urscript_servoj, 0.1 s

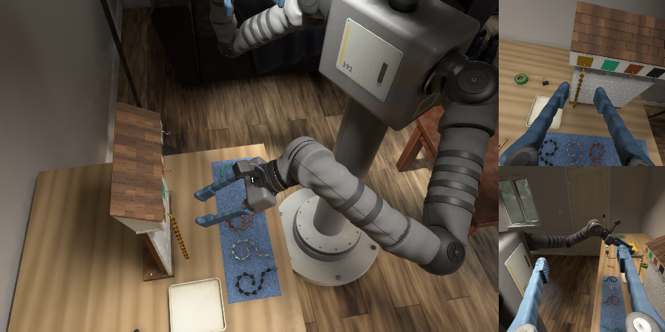R joints 27 39 40 139 -85 103 -38, 291 -225 517, 26 96 -7, 96 -26 7, 124. L joints 62 35 -50 112 -158 83 9, 655 65 325, 72 -44 -54, -51 -86 2, 46. Camera 818 440 1046, -35 -46 -82, -79 61 0
servoj([0.4741, 0.6736, 0.6965, 2.4208, -1.4830, 1.8005, -0.6566]) # right
rq_move(0) # right
servoj([1.0851, 0.6054, -0.8699, 1.9586, -2.7646, 1.4487, 0.1589]) # left
rq_move(161) # left

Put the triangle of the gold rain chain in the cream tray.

servoj([1.0816, 0.5848, -0.8878, 1.9192, -2.7917, 1.4281, 0.1534]) # left
